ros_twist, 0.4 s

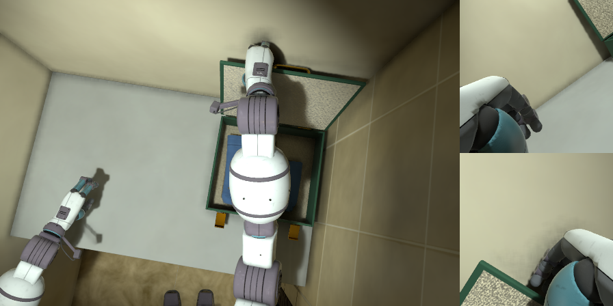R 992 -340 478, 30 -6 -95, 93 -18 31, 38, tips 21 29 153, 30 87 155, 6 88 154. L 676 238 142, 40 -14 -91, -86 29 -42, 46, tips 21 -25 153, 30 -90 154, 6 -91 155. Base. Camera 629 -265 1330, 15 0 -99, -2 -100 0

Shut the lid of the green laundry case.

right_twist: {linear: {x: -0.001, y: -0.001, z: -0.062}, angular: {x: 0.00, y: 0.00, z: 0.00}}
right_gripper: {position: 0.039}
right_thumb: {thumb_x: 0.000, thumb_y: 0.000, thumb_z: 0.000}
right_index: {index_x: 0.000, index_y: 0.000, index_z: 0.000}
right_middle: {middle_x: 0.000, middle_y: 0.000, middle_z: 0.000}
left_twist: {linear: {x: 0.000, y: 0.000, z: 0.000}, angular: {x: 0.00, y: 0.00, z: 0.00}}
left_gripper: {position: 0.045}
left_thumb: {thumb_x: 0.000, thumb_y: 0.000, thumb_z: 0.000}
left_index: {index_x: 0.000, index_y: 0.000, index_z: 0.000}
left_middle: {middle_x: 0.000, middle_y: 0.000, middle_z: 0.000}
cmd_vel: {linear: {x: 0.000, y: 0.000}, angular: {z: 0.000}}
